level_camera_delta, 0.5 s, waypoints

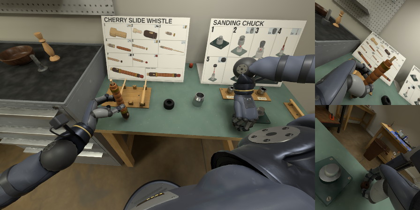R 333 459 267, 0 100 0, 16 0 -99, 19, tips 15 30 124, 23 64 125, 6 63 125, -10 40 60, -21 40 54. L -140 358 290, 81 25 53, 55 1 -84, 20, tips 15 -29 124, 24 -64 125, 7 -64 125, -10 -43 56, -22 -42 51. Base. Camera 1336, 0 79 62, 100 0 0

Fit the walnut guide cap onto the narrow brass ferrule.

R480464501500509500485t501509497i499496499m500495499r500501497l500501497 L500500500500500500485t501492498i500503499m500506498r500500500l501501501 B500500500
